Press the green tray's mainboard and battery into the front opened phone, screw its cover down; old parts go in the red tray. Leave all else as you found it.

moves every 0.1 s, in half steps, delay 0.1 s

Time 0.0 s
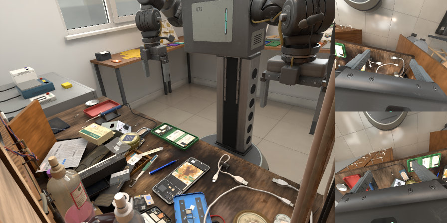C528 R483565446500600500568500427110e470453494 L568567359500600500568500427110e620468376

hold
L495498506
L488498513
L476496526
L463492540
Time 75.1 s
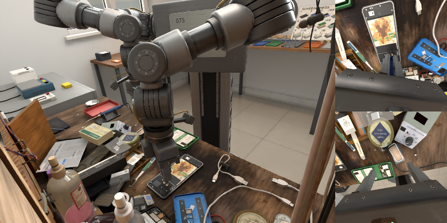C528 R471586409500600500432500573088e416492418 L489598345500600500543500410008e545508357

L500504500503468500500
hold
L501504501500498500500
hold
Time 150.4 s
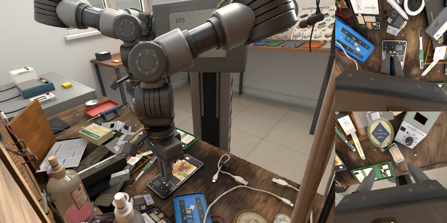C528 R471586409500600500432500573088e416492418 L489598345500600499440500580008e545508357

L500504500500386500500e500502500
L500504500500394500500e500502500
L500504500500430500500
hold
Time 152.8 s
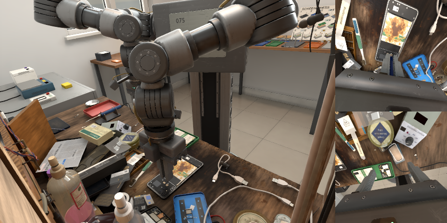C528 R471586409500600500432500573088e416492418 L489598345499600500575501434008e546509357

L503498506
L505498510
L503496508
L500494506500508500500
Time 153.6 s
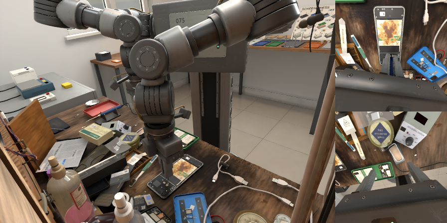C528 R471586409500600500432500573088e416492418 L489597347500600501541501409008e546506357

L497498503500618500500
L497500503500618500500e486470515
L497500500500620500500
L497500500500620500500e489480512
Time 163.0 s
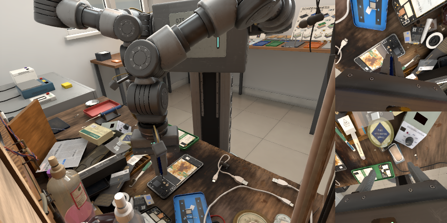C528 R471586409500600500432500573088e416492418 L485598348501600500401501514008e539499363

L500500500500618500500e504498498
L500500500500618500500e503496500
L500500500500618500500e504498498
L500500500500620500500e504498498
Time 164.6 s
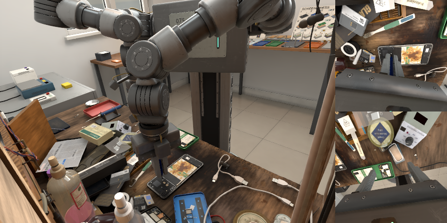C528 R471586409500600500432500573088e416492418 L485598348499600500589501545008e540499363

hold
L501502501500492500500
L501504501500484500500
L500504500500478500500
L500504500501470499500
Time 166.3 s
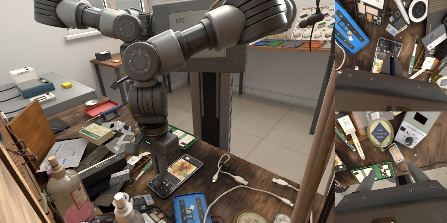C528 R471586409500600500432500573088e416492418 L485598348500600500415500552008e542509359

L500504500500430500500
hold
hold
hold
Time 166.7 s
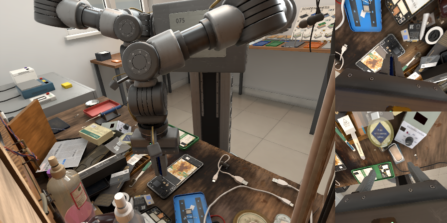C528 R471586409500600500432500573088e416492418 L485598348500600499401500514008e542509359

L500504500500454500500e500500500
L500504500500406500500e500500500
L500504500500384500500e496506502
L500504500501382499500e494504503
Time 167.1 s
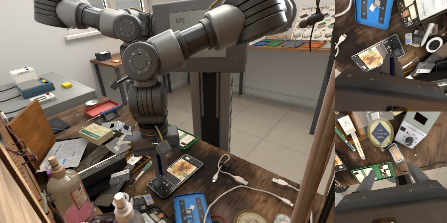C528 R471586409500600500432500573088e416492418 L485598348500600499401500483008e542508359

L500504500501380499500e499498501
L501504501500380500500e500502500
L501504501500380500500e500502500
L501504501500382500500e500502500
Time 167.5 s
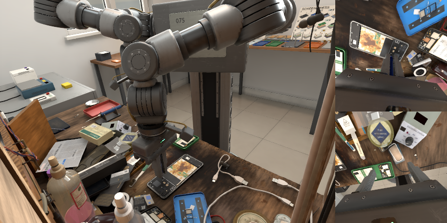C528 R471586409500600500432500573088e416492418 L485598348500600500447500415008e542508360

L501504501501380499500e501506499
L501506501503382500500e501504499
L500506500501382501500e501502499
L500504500500388500500e501504499
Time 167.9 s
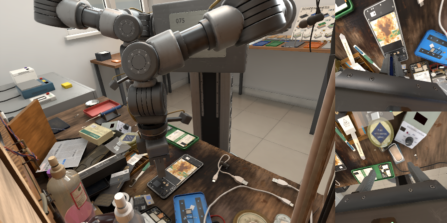C528 R471586409500600500432500573088e416492418 L485598348500600500528500404008e542509359

L501504501501428499500
hold
hold
L501506501500500500500
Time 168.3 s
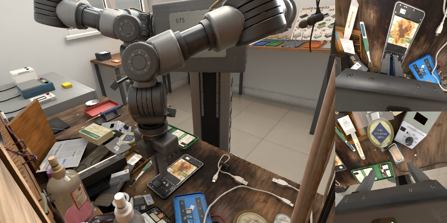C528 R471586409500600500432500573088e416492418 L485598348500600500573500432008e542509359

hold
hold
L500500500
L500496500500508500500
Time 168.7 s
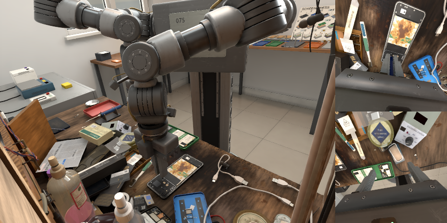C528 R471586409500600500432500573088e416492418 L485598348500600500573500432008e542509359

L500496500500548500500
L500496500500590500500e497474506
L501498501500614500500
L500498500500618500500
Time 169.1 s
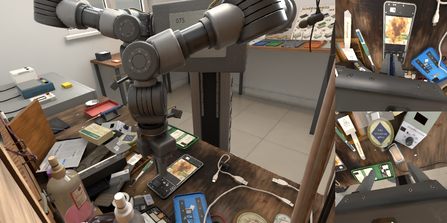C528 R471586409500600500432500573088e416492418 L485598348500600500548500412008e542507360

L500500500500620500500e491466513
L500500500500620500500
L500498500500618500500e495480509
L500498500500618500500e497494503
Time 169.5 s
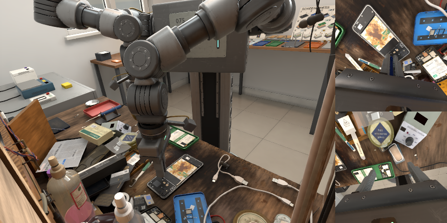C528 R471586409500600500432500573088e416492418 L485598348501600500456500410008e539500363

L501500501500618500500e500500500
L500500500500618500500e500500500
L500500500500616500500e503496500
L500500500500618500500e500498500
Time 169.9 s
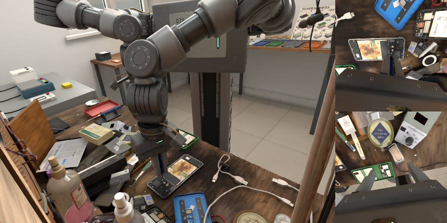C528 R471586409500600500432500573088e416492418 L485598348500600500404500472008e539499363

L501500501500620500500e501500499
L500500500500618500500e500500500
L501500499500618500500e503496500
L500500500500618500500e503498500
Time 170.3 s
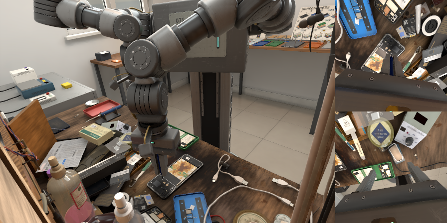C528 R471586409500600500432500573088e416492418 L485598349500600500410500544008e539499363

L500498500500618500500e504498498
L500500500500618500500e504498498
L500500500500618500500e501500499
L500500500500620500500e503504497
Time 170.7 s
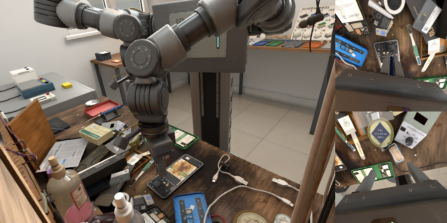C528 R471586409500600500432500573088e416492418 L485598348500600499473501596008e540499363

L500498500500620500500e501500499
L500500500500618500500e501494501
L500500500500618500500e499498501
L499500501500610500500e499500501
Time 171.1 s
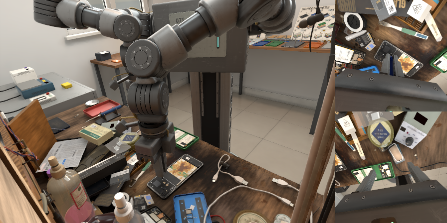C528 R471586409500600500432500573088e416492418 L485598348499600500563501578008e540499363

L500502500500572500500
L500506500e500510497
Le501512496
L501502501500500500500
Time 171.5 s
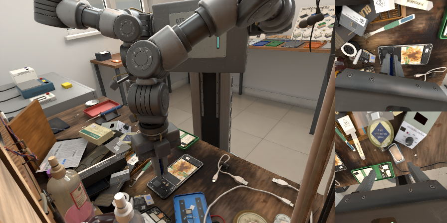C528 R471586409500600500432500573088e416492418 L485598348499600500589501545008e540499362

hold
hold
L500504500501492499500
L501504499501484499500
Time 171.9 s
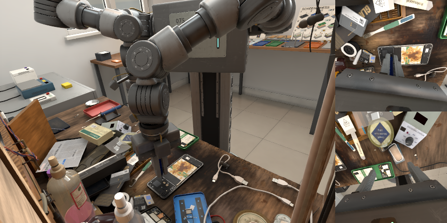C528 R471586409500600500432500573088e416492418 L485598348499600500589501545008e540500362

L501504499500478500500
L500504500500470500500
L500504500500440500500
L500504500500410500500
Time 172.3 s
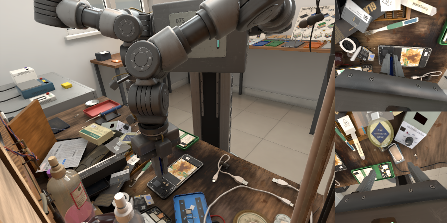C528 R471586409500600500432500573088e416492418 L485598348500600500579500561008e540502361

L500504500500392500500
L500504500500388500500
L500504500500386500500
L500504500500386500500
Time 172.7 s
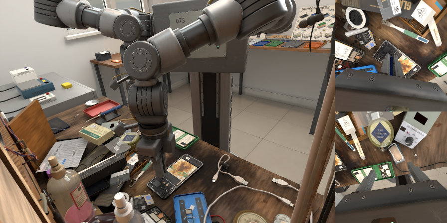C528 R471586409500600500432500573088e416492418 L485598348500600500527500596008e542506360

L500504500500386500500e504514496
L500504500500386500500e500500500
L500504500500386500500e500498500
L500504500500386500500e500502500
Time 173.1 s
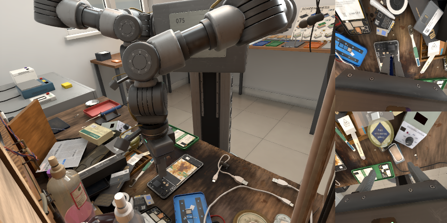C528 R471586409500600500432500573088e416492418 L485598348500600500450500587008e542508359

L501504499500388500500e500502500
L501504499500396500500e500502500
L501504499500430500500
hold
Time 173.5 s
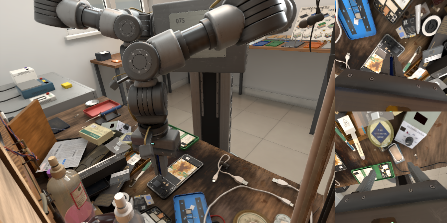C528 R471586409500600500432500573088e416492418 L485598348500600500404500527008e542508359

hold
hold
L500504500499452499500e499498501
L500504500500406500500e493496505
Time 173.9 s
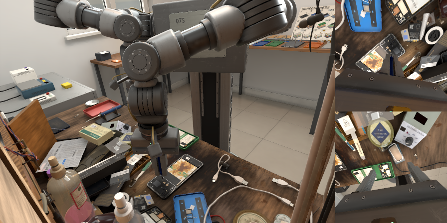C528 R471586409500600500432500573088e416492418 L485598348500600500401500515008e542509359

L500504500500382500500
L500504500500380500500e496506502
L503504500501380499500e500500500
L501504501500380500500e499496501
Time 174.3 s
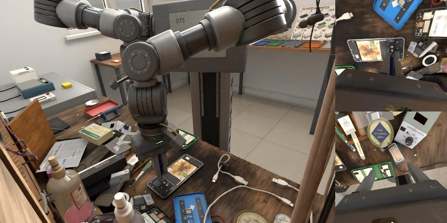C528 R471586409500600500432500573088e416492418 L485598348500600500423500436008e542508359

L501504501500380500500e500502500
L500504500500380500500e500502500
L501504499503380500500e501504499
L503504500503380500500e501504499
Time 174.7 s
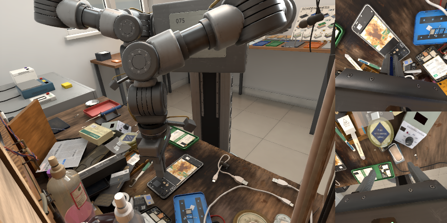C528 R471586409500600500432500573088e416492418 L485598348500600500486500401008e542508359

L501504501500380500500e500500500
L501504501500388500500
L501504501501428499500
L501504501501470499500
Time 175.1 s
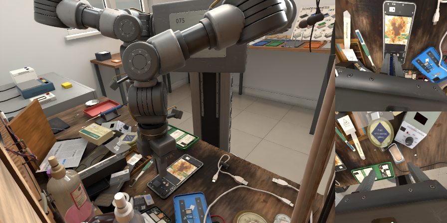C528 R471586409500600500432500573088e416492418 L485598348500600500563500422008e542509359

hold
L500504500500498500500
hold
hold
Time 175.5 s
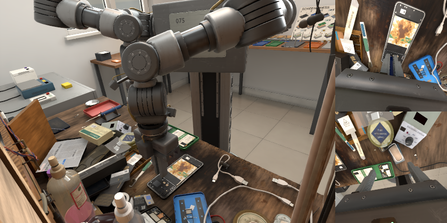C528 R471586409500600500432500573088e416492418 L485598348500600500573500432008e542510359

L501500499
L501496499500508500500
L500496500500548500500e496482504
L500496500500590500500
L501498501500612500500
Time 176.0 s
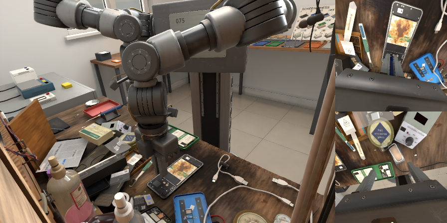C528 R471586409500600500432500573088e416492418 L485598348500600501556500417008e542507360

L500500500500618500500e493468510
L499500501500620500500
L500498500500618500500
L500498500500618500500
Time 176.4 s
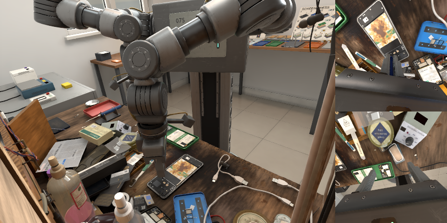C528 R471586409500600500432500573088e416492418 L485598348501600500487500401008e540502361

L500500500500618500500e497488506
L500500500500618500500e500492503
L501500501500618500500e506500497
L500498500500618500500e503502497
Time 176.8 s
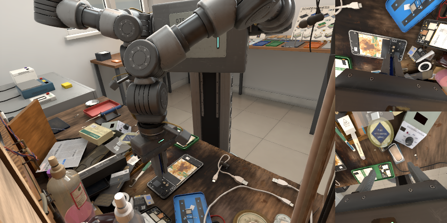C528 R471586409500600500432500573088e416492418 L485598348501600500417500444008e539499363

L500500500500618500500
L500500500500620500500e503496500
L501500501500620500500e501502499
L500500500500618500500e507504495
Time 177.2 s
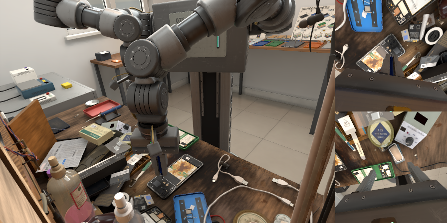C528 R471586409500600500432500573088e416492418 L485597348500600499403501525008e539499363

L501500499500618500500e504498498
L500500500500616500500e503496500
L500500500500618500500e500498500
L499500501500620500500e501502499
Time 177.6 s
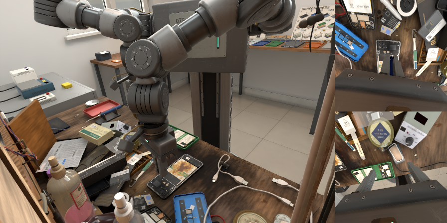C528 R471586409500600500432500573088e416492418 L485598348500600499453500588008e540499363

L500500500500620500500e501502499
L500500500500618500500e500500500
L500500500500618500500e500500500
L500498500500618500500e500500500
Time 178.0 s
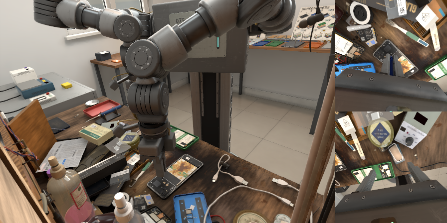C528 R471586409500600500432500573088e416492418 L485598348500600500536500593008e540499362

L500500500500612500500
L500502500500572500500
L501504501500530500500
L500504500
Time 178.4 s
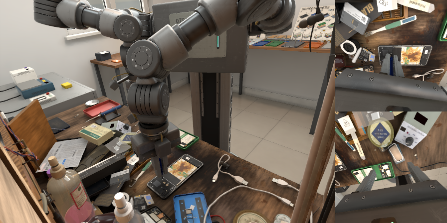C528 R471586409500600500432500573088e416492418 L485598348500600500588500547008e539498363

hold
hold
hold
hold
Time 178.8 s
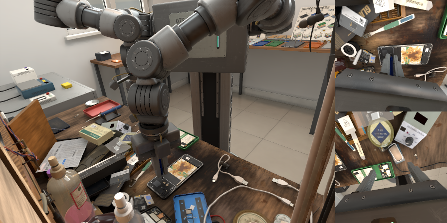C528 R471586409500600500432500573088e416492418 L485598348499600500589501545008e539498363

hold
hold
hold
hold
L500502500500492500500
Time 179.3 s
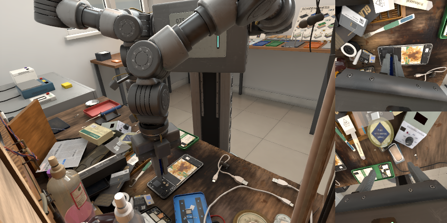C528 R471586409500600500432500573088e416492418 L485598348499600500589501545008e539498363

L500504500500484500500
L500504500500478500500
L500504500500470500500
L500504500500442500500
